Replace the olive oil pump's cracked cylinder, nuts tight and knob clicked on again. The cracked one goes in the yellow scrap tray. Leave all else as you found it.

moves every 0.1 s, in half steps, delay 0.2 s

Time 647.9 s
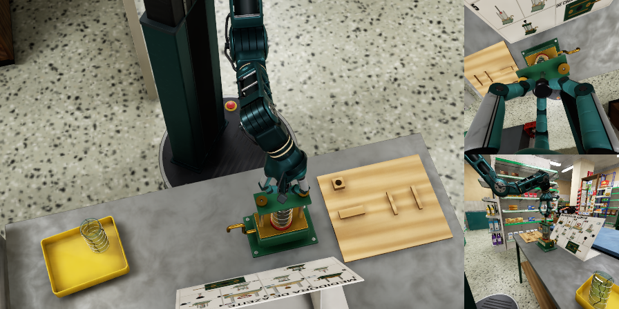C561 R521845423501600500419501559027t500480651i520511651m481511652e501807496

R500498500i477481484m522485486
R499490499i477481484m522485486
R499488499t500515493i483484489m516488491
R499498499i483484489m516488491
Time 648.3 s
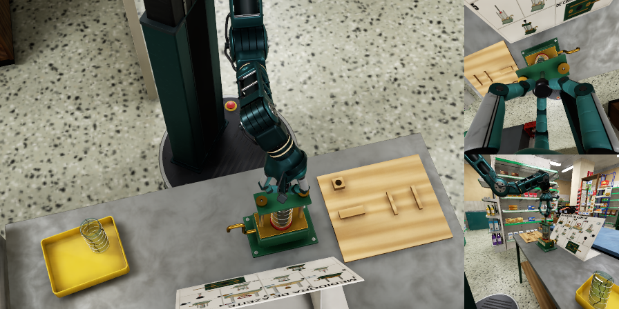C561 R521845423501600500419500559027t500480651i519511651m481511652e501807496

R500508500t500508497i490491495m509493496
Rt500501500i499499500m501499500
Rt500499500i501500500m499500500
Rt500499500i501501500
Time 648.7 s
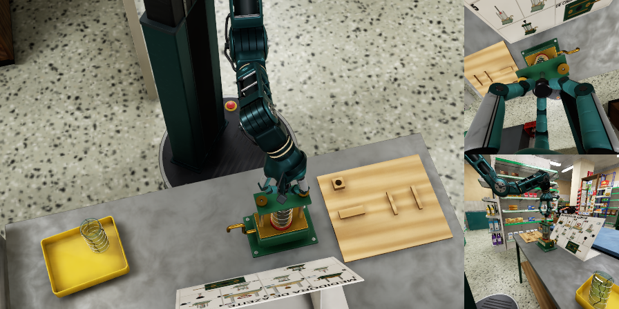C561 R521845423501600500419501559029t500479652i520512652m480512652e501807496

Rt500498499i501501499m499501499
Rt500498499i502501499m498501499
Rt500491500i507504500m493504500
Rt500486501i512507501m487507501
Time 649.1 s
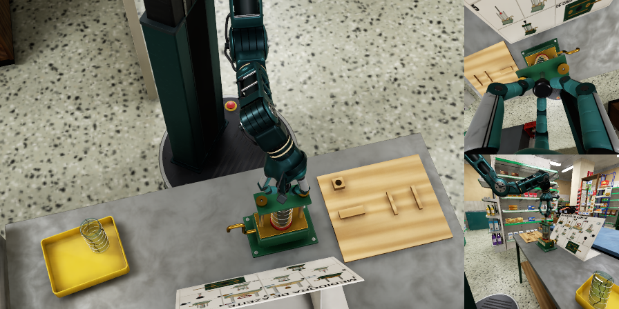C561 R521845423501600500419500559033t500477652i522513652m478513652e501807496

Rt500487501i510506501m489506501
Rm494504500
Rm498501500
hold
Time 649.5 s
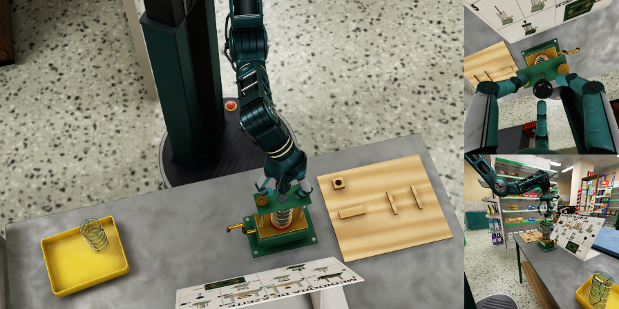C561 R521845423501600500419500559059t500462652i533519652m467519652e501807496

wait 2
R499472501
R500444503t500497500i502501500m498501500
R498422511490498499500t500495500i505503500m495503500
R495420526479494499500t500498500i502501500m498501500
